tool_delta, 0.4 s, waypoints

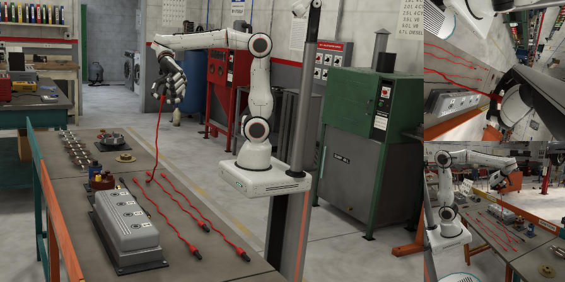R -180 318 1713, -39 60 -70, 92 26 -28, 4, tips 25 49 153, 26 84 156, 9 64 89, -14 61 79, -31 59 72. Base. Camera 1622, 2 26 96, 100 -6 0

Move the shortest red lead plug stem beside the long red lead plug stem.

R504603600464518470496t503519491i504480489m500500500r500500500l501499500 B500500500
